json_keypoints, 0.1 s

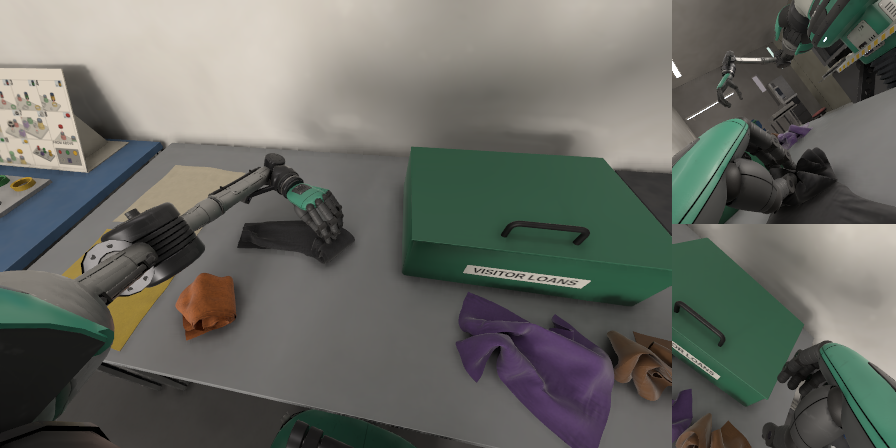R 427 -374 283, 0 0 -100, 98 21 0, 47, tips 15 16 124, 21 78 125, 4 78 125, -13 78 122, -27 80 109. L 470 182 38, -33 -61 -72, 33 64 -69, 0, tips 17 -43 122, 22 -59 126, 4 -58 125, -13 -52 122, -28 -54 109. Base. Head 19 40. Camera 141 27 479, 62 25 -74, 32 -95 -5
{"right": {"points": [427.0, -374.2, 403.0, 394.2, -381.5, 283.1, 459.4, -367.2, 282.9], "thumb": [14.5, 16.1, 124.5], "index": [21.0, 77.8, 125.4], "middle": [4.2, 77.7, 124.9], "ring": [-13.0, 77.9, 121.9], "little": [-27.4, 79.9, 109.5]}, "left": {"points": [510.2, 255.4, 124.4, 473.8, 188.5, 31.2, 467.1, 175.7, 45.1], "thumb": [16.6, -43.4, 122.4], "index": [21.6, -58.6, 125.8], "middle": [4.0, -57.6, 125.1], "ring": [-13.0, -52.2, 121.8], "little": [-27.6, -54.2, 109.0]}, "base": [0.0, 0.0, 0.000], "head": [0.331, 0.700]}

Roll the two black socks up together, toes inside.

{"right": {"points": [426.8, -374.0, 403.1, 393.9, -381.3, 283.2, 459.2, -367.0, 283.0], "thumb": [14.6, 15.9, 124.5], "middle": [4.2, 77.8, 124.9], "ring": [-12.9, 78.0, 121.9], "little": [-27.4, 80.0, 109.5]}, "left": {"points": [510.3, 255.0, 124.6, 473.9, 188.6, 31.0, 467.2, 175.8, 44.8], "thumb": [17.5, -56.1, 117.2], "index": [20.6, -46.6, 121.6], "middle": [4.2, -52.1, 123.0], "ring": [-13.0, -52.3, 121.7], "little": [-27.6, -53.2, 109.0]}}
